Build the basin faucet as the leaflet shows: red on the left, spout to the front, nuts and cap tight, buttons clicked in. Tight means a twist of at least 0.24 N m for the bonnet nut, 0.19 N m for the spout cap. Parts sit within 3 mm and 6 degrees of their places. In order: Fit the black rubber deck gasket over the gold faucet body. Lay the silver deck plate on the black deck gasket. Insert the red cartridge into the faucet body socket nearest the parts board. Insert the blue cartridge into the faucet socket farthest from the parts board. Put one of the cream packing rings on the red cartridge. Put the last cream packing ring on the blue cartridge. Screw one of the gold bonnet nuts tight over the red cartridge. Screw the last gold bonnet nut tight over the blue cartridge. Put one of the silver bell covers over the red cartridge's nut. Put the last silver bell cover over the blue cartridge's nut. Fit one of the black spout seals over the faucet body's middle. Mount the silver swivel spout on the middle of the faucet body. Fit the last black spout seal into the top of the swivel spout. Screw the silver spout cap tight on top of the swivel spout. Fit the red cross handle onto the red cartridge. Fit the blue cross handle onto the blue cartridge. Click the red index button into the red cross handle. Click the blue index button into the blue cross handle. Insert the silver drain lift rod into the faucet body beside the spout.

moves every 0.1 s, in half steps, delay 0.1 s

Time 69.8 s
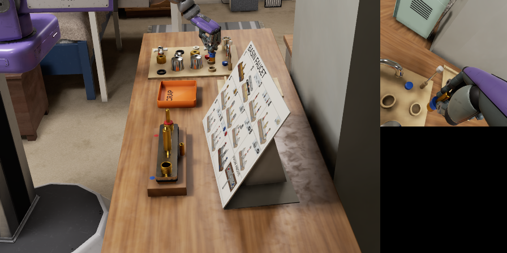C532 R511675666501600500596499472000t515542621i524562623m505550620r492528564l483531557e458623666

R485484380500508500500
R487488379499508498500
R485490380499508498500
R487492379499508498500
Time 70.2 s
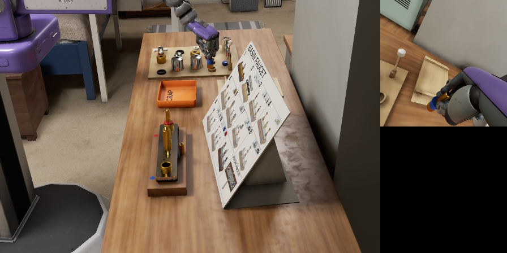C532 R508672643501600501594499467000t515542621i524562623m505550620r492528564l483531557e455620648

R487492379499508498500
R486490377499508498500
R484490378499510498500
R484492378499510498500
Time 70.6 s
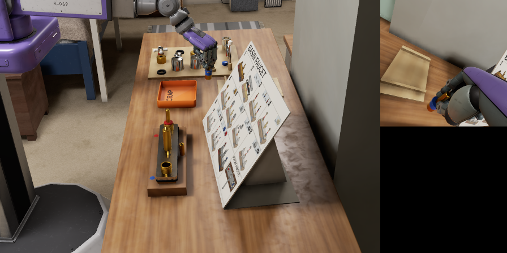C532 R505671618502600501592498462000t515542621i524562623m505550620r492528564l483531557e452619629

R484492378499508498500
R485492380498508499500
R485492380498508499500
R485492380499510498500
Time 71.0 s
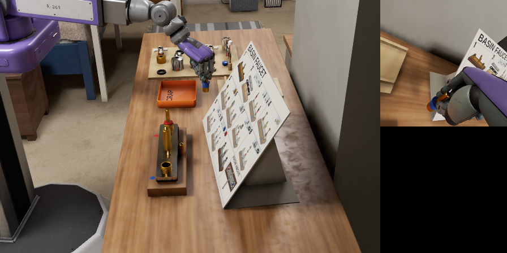C532 R503669594503600501590497457000t515542621i524562623m505550620r492528564l483531557e450619611

R483490380499510498500
R479490381499508498500
R476490380499508498500
R475492382499510498500
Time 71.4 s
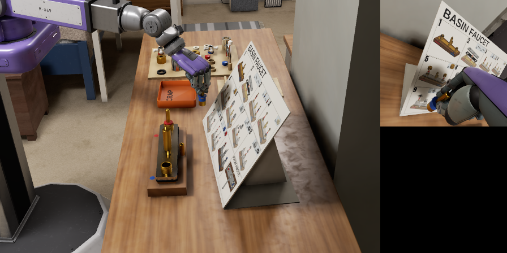C532 R499668569505600501587496451000t515542621i524562623m505550620r492528564l483531557e448618592

R473492383499510498500t503510496
R469490384499508498500
R465490385498508499500
R459490385498510501500
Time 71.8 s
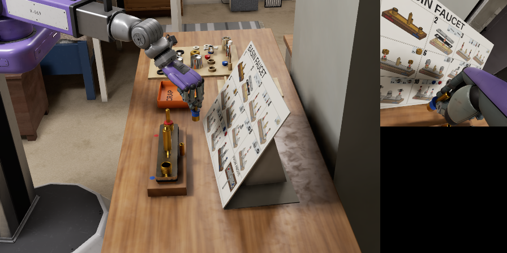C532 R494667546506600501584496446000t515542621i524562623m505550620r492528564l483531557e445617573

R453492386500510500500
R450492389499510498500
R445492393499510498500
R446496399499510498500
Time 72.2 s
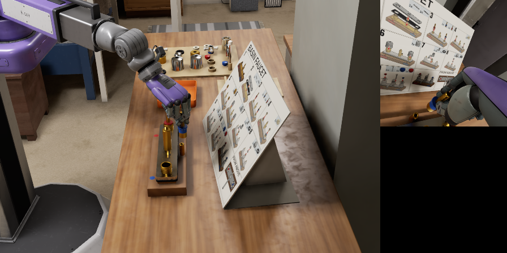C532 R485665523507600501580495441000t515542621i524562623m505550620r492528564l483531557e439616555

R449508408499508498500
R461522430
R478534460500504500500
R492530486
